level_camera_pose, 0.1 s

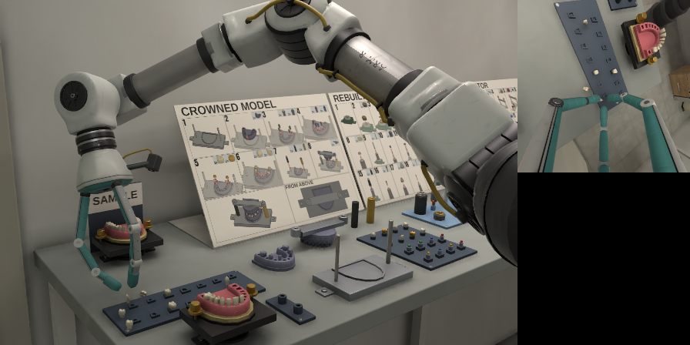R -199 374 783, 25 91 -33, -30 -26 -92, 16, tips 0 -15 199, 13 7 200, -13 7 200. Base. Camera 417, 0 25 97, 100 -1 0
R450594446525591467470474408016t500500500i500500500m500500500 B500500500

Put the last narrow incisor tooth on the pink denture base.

R450594445518595476525472407016m499500500
